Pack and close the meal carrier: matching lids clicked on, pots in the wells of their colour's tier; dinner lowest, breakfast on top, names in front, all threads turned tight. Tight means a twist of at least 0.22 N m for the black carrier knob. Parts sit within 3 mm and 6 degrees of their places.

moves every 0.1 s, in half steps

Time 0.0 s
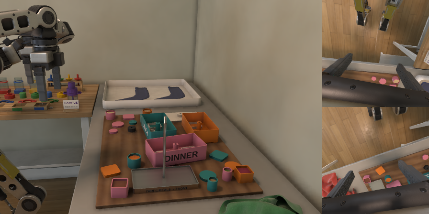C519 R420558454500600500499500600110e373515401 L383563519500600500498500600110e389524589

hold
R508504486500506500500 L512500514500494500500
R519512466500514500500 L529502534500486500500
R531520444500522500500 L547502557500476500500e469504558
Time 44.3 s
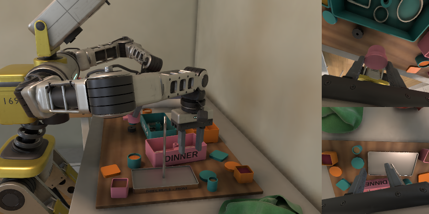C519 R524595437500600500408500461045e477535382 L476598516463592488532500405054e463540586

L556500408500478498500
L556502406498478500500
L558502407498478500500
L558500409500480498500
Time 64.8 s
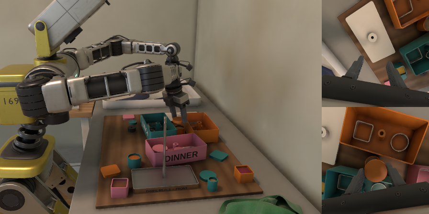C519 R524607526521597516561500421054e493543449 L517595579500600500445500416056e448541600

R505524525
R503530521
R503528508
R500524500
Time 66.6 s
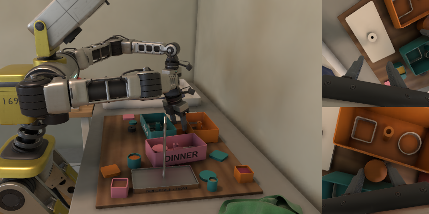C519 R525617530522596516561500421054e492550453 L517595579500600500445500416056e448541600

R500492500500500500500
R500468500
R500438500
R500416500
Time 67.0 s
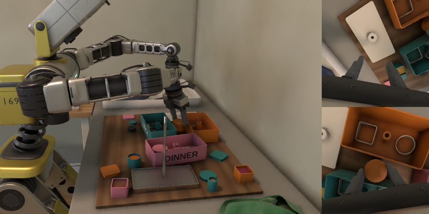C519 R525608530522596517561500421054e492546453 L517595579500600500445500416056e448541600

R504404499500498500500
R517408492500490500500
R532426484500480502500
R547458476500470502500
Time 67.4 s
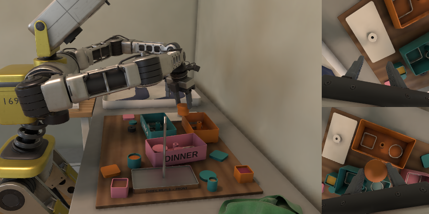C519 R529591528519596519569500428054e492538451 L517595579500600500445500416056e448541600

R554486473500466500500
R558500471500464500500
R558502471500464500500
R556508473500464500500
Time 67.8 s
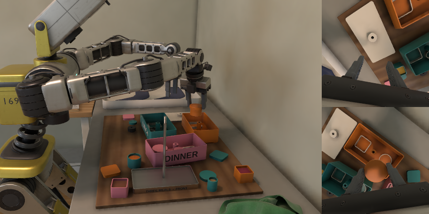C519 R542590521513596523585501448054e492541450 L517595579500600500445500416056e448541600

R552518474498466498500
R537532482498476498500
R519542490500486500500
R506530497
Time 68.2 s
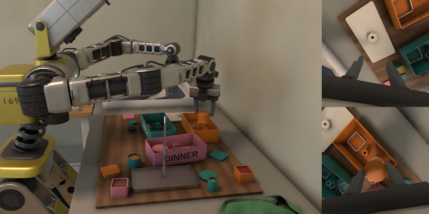C519 R548598518509597524593501462054e492546454 L517595579500600500445500416056e448541600

hold
R500500500
hold
hold
R500524500
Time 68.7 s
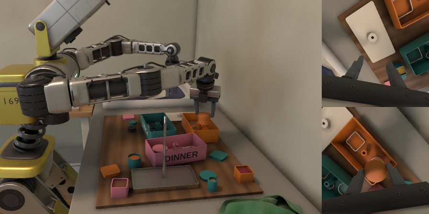C519 R549598518510596524593500462054e492547454 L517595579500600500445500416056e448541600

R498548500
R498556500
R498550500
R500538500
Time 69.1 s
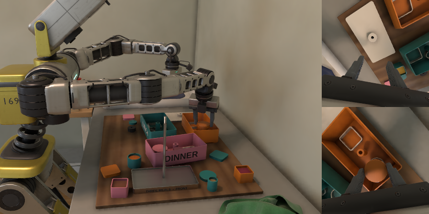C519 R548608518510596524593500462054e492552454 L517595579500600500445500416056e448541600

R500528500
R500524500
R500526500
R500516500
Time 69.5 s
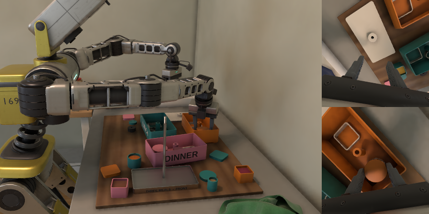C519 R548615518510597524593500462054e492556454 L517595579500600500445500416056e448541600

hold
hold
R500504500498500500510
R500504500498500500509
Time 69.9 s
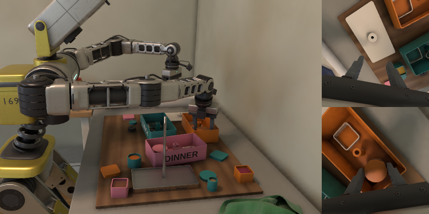C519 R548615518510597524593499462064e492556454 L517595579500600500445500416056e448541600

R500504500500500500500
hold
hold
hold
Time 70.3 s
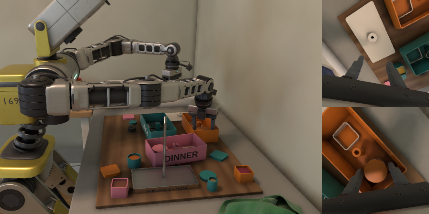C519 R548615518510597524593500462063e492556454 L517595579500600500445500416056e448541600

R498472500 L499484510
R494446503 L497470524
R469436518502496498500 L494476546
R439448535504494499500 L492496560
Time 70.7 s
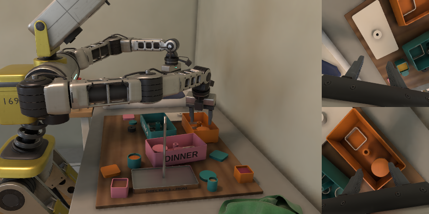C519 R544605521510596525593499464063e493551452 L517591586500600500445500416056e447540601

R420470544506492499500 L494516550
R411490551506490499479 L496528528
R407500553506490499500 L498522512
R406500555508490499500e498484500
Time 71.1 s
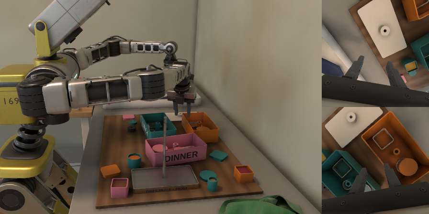C519 R525602531510595530595499470042e494547447 L516595591500600500445500416056e444542603

R404500554508490499500e497488510
R405500552506490499500
R404498554508492499500
R406498555508492499500
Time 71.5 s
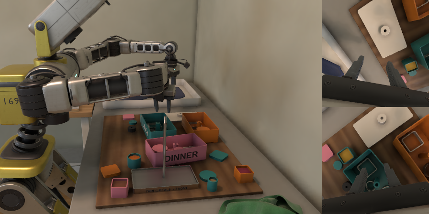C519 R504602543509593536597500476042e493545450 L516595591500600500445500416056e444542603

R407500553508490499500
R405500552506490499500
R404500554506490499500
R407502553508490499500
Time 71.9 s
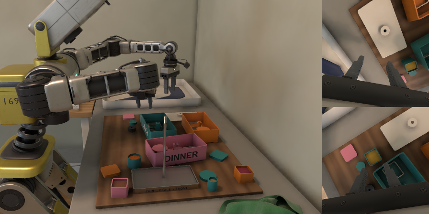C519 R486602553508591541598500482042e489544459 L516595591500600500445500416056e444542603

R418522546508492499500
R433544538506494499500
R461556523
R487552508502498500500
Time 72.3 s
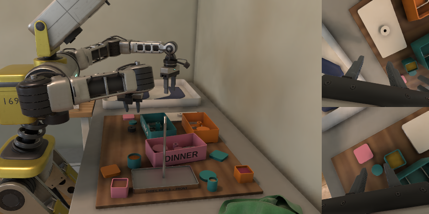C519 R472611561506589545599500487042e486548467 L516595591500600500445500416056e444542603

R500532500
hold
hold
hold
R500512500
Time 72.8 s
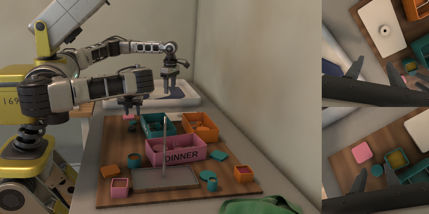C519 R472614561506589545599500487042e486550467 L516595591500600500445500416056e444542603

R500524500
R498532500
R500530500
R500528500
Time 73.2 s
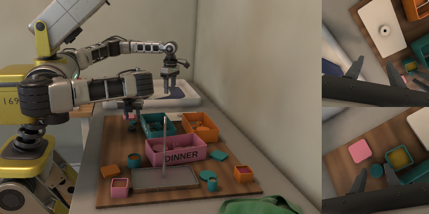C519 R472620561506589545599500487042e485553468 L516595591500600500445500416056e444542603

R500528498
R500518500
R500508500
hold
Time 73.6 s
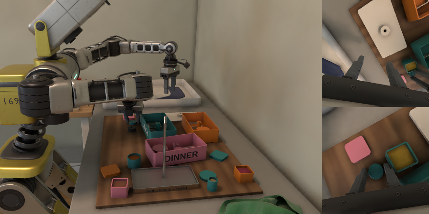C519 R472624561506589545599500487042e485555468 L516595591500600500445500416056e444542603

hold
R500500500498500500460
R500500500498500500460
R500500500500500500464
